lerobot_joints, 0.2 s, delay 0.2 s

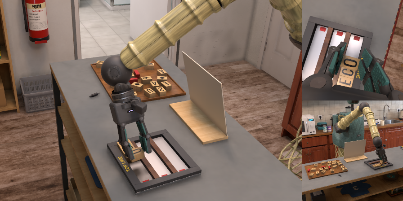R joints 128 -12 -18 83 52 -66 63, 855 -152 82, -6 43 -90, 99 -10 -11, 41. Torso joints 585. Base. Camera 1303 588 752, -47 -72 -51, -85 53 4
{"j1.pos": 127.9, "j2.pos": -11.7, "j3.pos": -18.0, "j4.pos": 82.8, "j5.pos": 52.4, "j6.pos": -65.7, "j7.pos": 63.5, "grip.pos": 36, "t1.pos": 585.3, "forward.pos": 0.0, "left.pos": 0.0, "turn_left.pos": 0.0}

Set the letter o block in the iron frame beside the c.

{"j1.pos": 127.5, "j2.pos": -11.5, "j3.pos": -17.9, "j4.pos": 82.8, "j5.pos": 52.4, "j6.pos": -65.5, "j7.pos": 63.3, "grip.pos": 28, "t1.pos": 585.3, "forward.pos": 0.0, "left.pos": 0.0, "turn_left.pos": 0.0}
